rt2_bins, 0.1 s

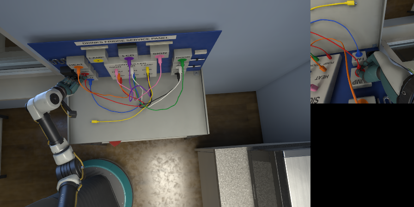R 561 -392 186, 47 -84 -27, 13 36 -92, 0, tips 24 42 122, 15 61 126, 7 45 62, -10 43 55, -22 42 51. Base. Camera 142 -557 1270, 16 -7 -98, -41 -91 0

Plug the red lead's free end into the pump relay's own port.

0 129 128 129 128 128 128 255 128 127 129 128 128 128 128 128 128 128 128 128 128 128 128 128 128 128
